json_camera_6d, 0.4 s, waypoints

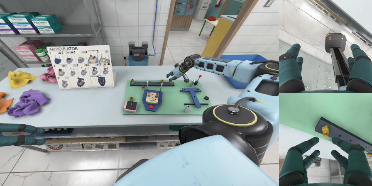R 244 -117 754, -23 27 93, -86 39 -33, 28, tips 19 -22 131, 19 22 131, -19 22 131, -19 -22 131. L -345 152 262, 0 65 76, 84 -42 35, 112, tips 19 66 131, 19 -66 131, -19 -66 131, -19 66 131. Base. Head -33 50. Camera 573, 0 -65 -76
{"right": {"position": [0.244, -0.117, 0.754], "rotation": [0.450, 0.881, -0.147, -0.863, 0.386, -0.326], "gripper": 0.028, "thumb": [0.019, -0.022, 0.131], "index": [0.019, 0.022, 0.131], "middle": [-0.019, 0.022, 0.131], "ring": [-0.019, -0.022, 0.131]}, "left": {"position": [-0.345, 0.152, 0.262], "rotation": [-0.549, -0.637, 0.541, 0.836, -0.419, 0.354], "gripper": 0.112, "thumb": [0.019, 0.066, 0.131], "index": [0.019, -0.066, 0.131], "middle": [-0.019, -0.066, 0.131], "ring": [-0.019, 0.066, 0.131]}, "base": [0.000, 0.000, 0.000], "head": [-0.580, 0.868]}

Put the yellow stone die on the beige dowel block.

{"right": {"position": [0.244, -0.101, 0.773], "rotation": [0.440, 0.885, -0.153, -0.869, 0.377, -0.320], "gripper": 0.028, "thumb": [0.019, -0.022, 0.131], "index": [0.019, 0.023, 0.131], "middle": [-0.019, 0.022, 0.131], "ring": [-0.019, -0.022, 0.131]}, "left": {"position": [-0.345, 0.152, 0.262], "rotation": [-0.549, -0.638, 0.540, 0.836, -0.420, 0.354], "gripper": 0.112, "thumb": [0.019, 0.066, 0.131], "index": [0.019, -0.066, 0.131], "middle": [-0.019, -0.066, 0.131], "ring": [-0.019, 0.066, 0.131]}, "base": [0.000, 0.000, 0.000], "head": [-0.580, 0.868]}
